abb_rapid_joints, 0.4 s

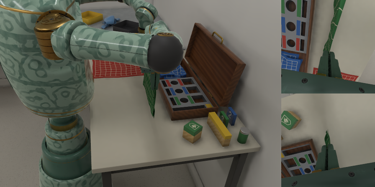R joints 101 44 -106 125 -120 93 -32, 370 -165 1007, -1 0 -100, -100 9 1, 3. L joints 92 24 -95 110 -127 103 -41, 395 55 1008, 0 0 -100, -100 9 0, 3. Torso joints 380. Base. Camera 103 -958 1537, 21 80 -56, 97 -25 1
T_ROB_R: MoveAbsJ [101.4,43.7,-106.1,124.6,-120.2,93.2,-32.0], vmax, fine, tool0;
T_ROB_R: g_MoveTo 2.8;
T_ROB_L: MoveAbsJ [92.0,23.7,-94.6,110.2,-127.2,103.2,-40.7], vmax, fine, tool0;
T_ROB_L: g_MoveTo 2.7;
Set_torso [379.6];
Set_base [0.0,0.0,0.0];

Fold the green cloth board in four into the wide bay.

T_ROB_R: MoveAbsJ [100.5,33.4,-103.9,113.2,-117.7,93.6,-33.6], vmax, fine, tool0;
T_ROB_R: g_MoveTo 5.2;
T_ROB_L: MoveAbsJ [93.8,30.0,-95.7,106.0,-124.7,101.6,-50.5], vmax, fine, tool0;
T_ROB_L: g_MoveTo 5.8;
Set_base [0.1,0.1,0.0];
